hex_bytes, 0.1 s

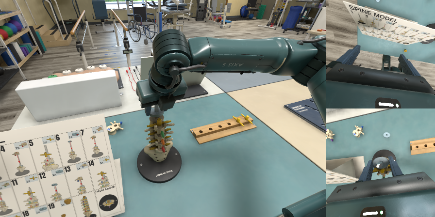R -20 277 352, -16 90 40, 92 -1 39, 44. L -387 144 136, 0 100 0, 95 0 31, 110. Base. Head -18 38. Camera 524, 0 62 79, 100 0 0

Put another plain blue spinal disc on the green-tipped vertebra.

7EB7FF82C800800800B5D800800800800800800000800800800800800
